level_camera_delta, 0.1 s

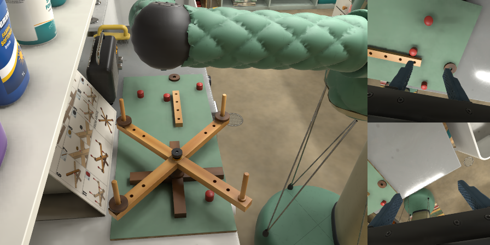R -5 500 1392, 0 100 0, 24 0 97, 110. L -66 631 1044, 0 100 -1, -8 1 100, 59. Camera 769, 0 66 75, 100 -1 0

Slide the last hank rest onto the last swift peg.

R500500500500500500500 L519529546500500500500
